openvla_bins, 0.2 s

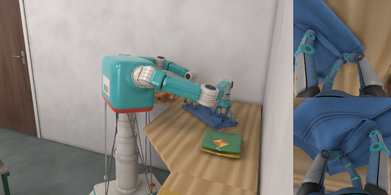R 475 127 1498, 0 96 26, 82 -15 56, 0, tips 0 -8 121, 77 0 121, 0 5 119, -78 0 121. L 316 51 1773, 0 96 28, -95 9 -29, 0, tips 0 8 121, 77 0 121, 0 -4 119, -77 0 121. Base. Camera 564, 0 -96 -28

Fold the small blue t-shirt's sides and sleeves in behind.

128 128 128 128 128 128 23 128 113 136 136 128 123 128 148 140 121 128 124 128 128 128 128 128 128 22 128 143 136 136 128 123 128 108 140 120 128 123 128 128 128
